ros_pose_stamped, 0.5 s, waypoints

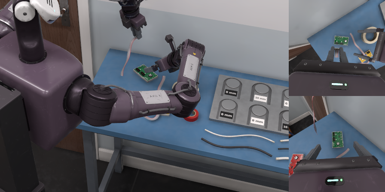R 654 -62 109, 19 71 -68, 96 -26 0, 110. L 662 52 209, 24 -6 -97, -26 -97 0, 16. Base. Camera -667 -877 1398, 60 40 -69, 57 -82 2
right_pose: {position: {x: 0.6539, y: -0.0618, z: 0.1087}, orientation: {x: -0.727, y: -0.556, z: -0.320, w: 0.244}}
right_gripper: {position: 0.1099}
left_pose: {position: {x: 0.6621, y: 0.0519, z: 0.2087}, orientation: {x: 0.984, y: -0.128, z: 0.125, w: 0.016}}
left_gripper: {position: 0.0159}
base: {forward: 0.0000, left: 0.0000, turn_left: 0.000}

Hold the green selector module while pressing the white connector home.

right_pose: {position: {x: 0.6545, y: -0.0626, z: 0.1080}, orientation: {x: -0.727, y: -0.556, z: -0.320, w: 0.245}}
left_pose: {position: {x: 0.6628, y: 0.0512, z: 0.2079}, orientation: {x: 0.984, y: -0.127, z: 0.125, w: 0.015}}
left_gripper: {position: 0.0000}
base: {forward: -0.0008, left: 0.0001, turn_left: -0.001}
